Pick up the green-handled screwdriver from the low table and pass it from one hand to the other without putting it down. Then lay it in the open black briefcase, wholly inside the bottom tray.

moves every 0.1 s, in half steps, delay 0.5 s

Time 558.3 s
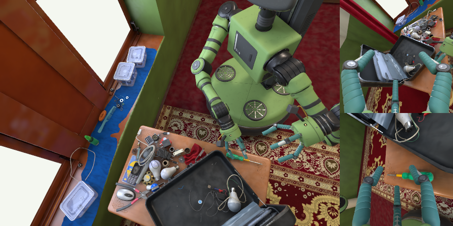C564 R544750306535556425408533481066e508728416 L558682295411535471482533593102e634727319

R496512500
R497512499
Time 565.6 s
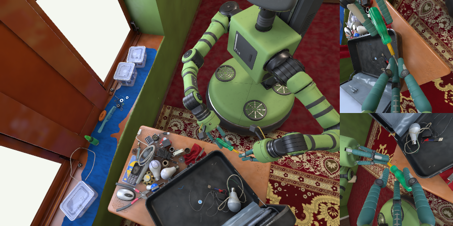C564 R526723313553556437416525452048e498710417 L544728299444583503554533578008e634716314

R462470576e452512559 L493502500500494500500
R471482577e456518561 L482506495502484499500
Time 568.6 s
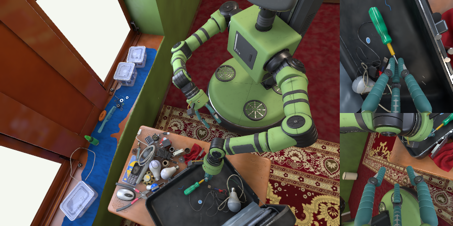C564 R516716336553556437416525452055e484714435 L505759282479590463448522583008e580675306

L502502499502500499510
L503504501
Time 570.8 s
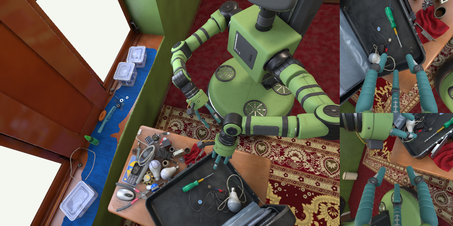C564 R516716336553556437416525452055e484714435 L518728295479591464449521583050e599665308

hold
hold
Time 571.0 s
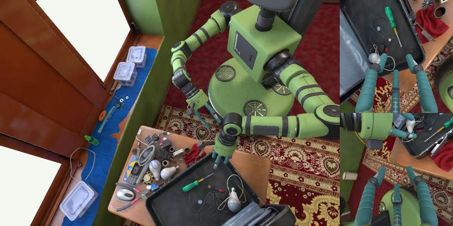C564 R516716336553556437416525452055e484714435 L518728295479591464449521583050e598665308

hold
hold
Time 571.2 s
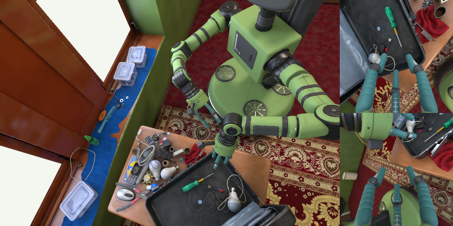C564 R516716336553556437416525452055e484714435 L518728295479591464449521583050e598665308

hold
hold
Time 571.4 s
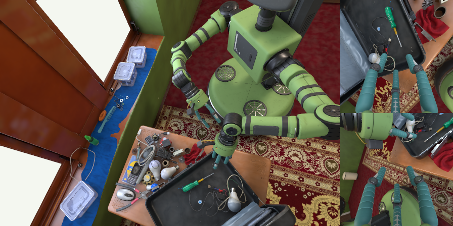C564 R516716336553556437416525452055e484714435 L518728295479591464449521583050e598665308

hold
hold
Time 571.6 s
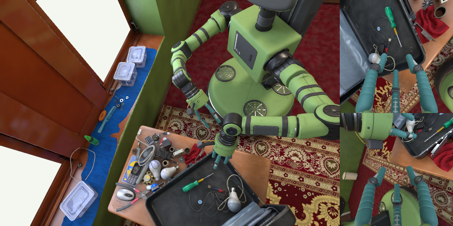C564 R516716336553556437416525452055e484714435 L518728295479591464449521583050e598665308

done
